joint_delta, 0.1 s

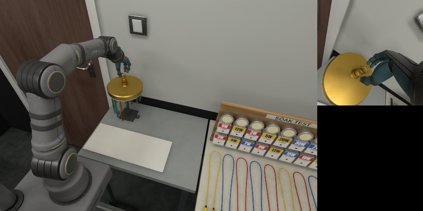R joints -8 13 -10 93 -2 40 9, 559 2 304, -4 2 -100, 99 -14 -4, 38, tips 13 14 104, 20 65 105, 5 64 105. Torso joints 579. Base. Camera -151 -391 847, 69 21 -69, 30 -95 1

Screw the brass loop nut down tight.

R503479499488499578490501t500500500i500500500m500500501 B500500500
